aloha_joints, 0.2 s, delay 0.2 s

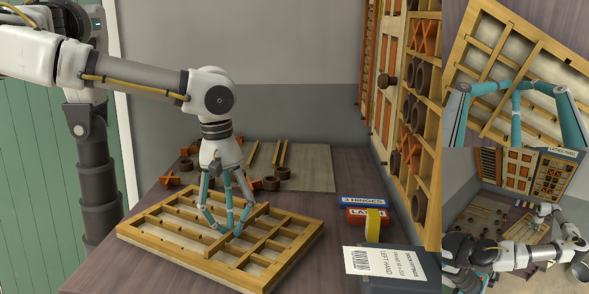R joints 90 74 -106 90 -91 69 44, 502 -433 44, 8 2 -100, -89 46 -6, 5, tips 0 -13 199, 5 5 198, -5 5 198. Torso joints 440. Base. Camera 600 -1120 458, -15 93 -32, 99 14 -4
[1.570, 1.289, -1.851, 1.578, -1.585, 1.196, 0.766, 0.03, 0.000, -0.013, 0.199, 0.005, 0.005, 0.198, -0.005, 0.005, 0.198, 0.440, 0.000, 0.000, 0.000]

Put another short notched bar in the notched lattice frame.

[1.561, 1.287, -1.853, 1.575, -1.586, 1.186, 0.765, 0.00, 0.000, -0.002, 0.196, -0.002, -0.004, 0.194, 0.002, -0.003, 0.194, 0.440, 0.000, 0.000, 0.000]
